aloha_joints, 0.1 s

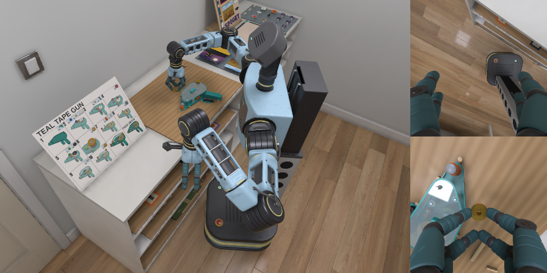R joints 79 73 -78 113 -93 92 -139, 432 -322 90, 1 -1 -100, 100 -3 1, 17, tips 18 -16 131, 19 18 131, -19 6 127, -19 -7 127. L joints 168 85 -131 127 -61 116 -43, 302 330 274, 0 0 -100, 0 -100 0, 112, tips 19 66 131, 19 -66 131, -19 -66 131, -19 66 131. Torso joints 623. Base. Camera 278 882 1064, -1 -66 -75, -100 -5 6
[2.940, 1.484, -2.287, 2.220, -1.070, 2.016, -0.759, 1.00, 0.019, 0.066, 0.131, 0.019, -0.066, 0.131, -0.019, -0.066, 0.131, -0.019, 0.066, 0.131, 1.382, 1.279, -1.362, 1.972, -1.628, 1.613, -2.423, 0.16, 0.018, -0.016, 0.131, 0.019, 0.018, 0.131, -0.019, 0.006, 0.127, -0.019, -0.007, 0.127, 0.623, 0.000, 0.000, 0.000]

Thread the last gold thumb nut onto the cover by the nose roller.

[2.940, 1.484, -2.287, 2.220, -1.070, 2.016, -0.759, 1.00, 0.019, 0.066, 0.131, 0.019, -0.066, 0.131, -0.019, -0.066, 0.131, -0.019, 0.066, 0.131, 1.363, 1.360, -1.356, 2.131, -1.606, 1.599, -2.631, 0.02, 0.018, -0.005, 0.127, 0.019, 0.000, 0.124, -0.019, 0.001, 0.125, -0.019, -0.002, 0.125, 0.623, 0.000, 0.000, 0.000]
